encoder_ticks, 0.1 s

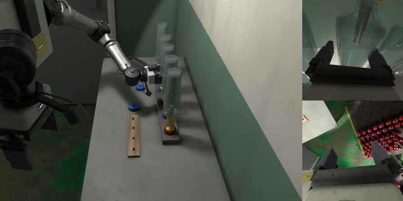R joints 5 107 9 114 111 -96 26, 363 -478 540, 0 0 -100, 0 -100 0, 94. L joints 25 55 -64 104 -49 -71 112, 531 384 211, 93 37 0, -37 93 0, 94. Torso joints 416. Base. Camera 627 -823 915, -11 80 -59, 99 15 2
2109,3260,2151,3348,3311,955,2341,94,2334,2675,1315,3227,1492,1241,3324,94,416,0,0,2048

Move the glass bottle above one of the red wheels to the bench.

2109,3260,2151,3347,3311,955,2341,94,2337,2675,1316,3222,1497,1246,3323,54,416,0,0,2048
